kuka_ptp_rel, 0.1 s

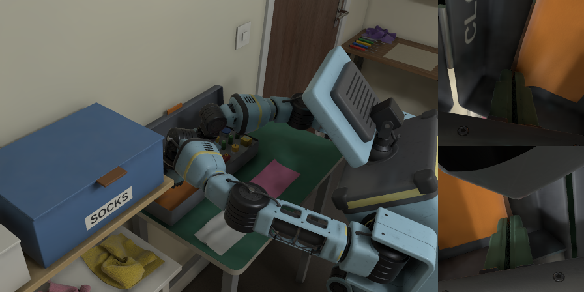R joints 134 -1 -94 47 89 -80 -30, 704 -1 39, 26 5 -96, 95 -21 24, 2. L joints 134 11 -97 48 76 -86 -64, 747 181 39, 30 26 -92, -94 22 -24, 2. Torso joints 244. Base. Camera 201 1046 966, 30 -75 -59, -91 -41 6

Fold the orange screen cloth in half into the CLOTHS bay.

R: PTP_REL {A1 -0.46, A2 -0.79, A3 0.02, A4 -1.94, A5 -0.03, A6 0.11, A7 -1.16}
R: GRIP(3.0)
L: PTP_REL {A1 -0.50, A2 -1.00, A3 0.14, A4 -2.20, A5 0.08, A6 0.45, A7 -1.33}
L: GRIP(3.0)
